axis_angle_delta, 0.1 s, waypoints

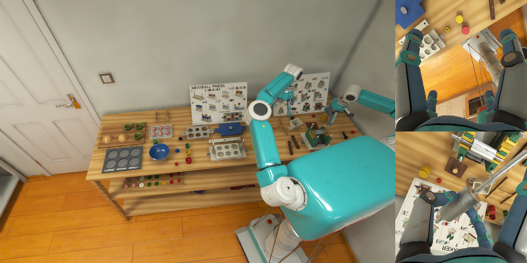R 454 -444 245, 29 -8 -95, 58 81 11, 23, tips 0 -17 122, 98 0 107, 0 19 123, -95 0 108. L 469 -40 417, 1 0 -100, -1 -100 0, 126, tips 0 73 123, 73 0 123, 0 -73 123, -73 0 123. Base. Camera -183 633 1211, 62 -19 -76, -34 -94 -4

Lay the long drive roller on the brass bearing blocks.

right position: -1.4 0.5 -2.5; rotation: -0.40 -0.14 0.91 33.6; gripper: 0.8; thumb: 0.0 2.5 -1.6; index: 0.0 0.0 0.0; middle: 0.0 -3.5 -2.7; ring: -0.3 0.0 -0.3
left position: -0.2 0.0 0.1; rotation: -0.30 -0.38 0.87 0.2
base: 0.0 0.0 0.1
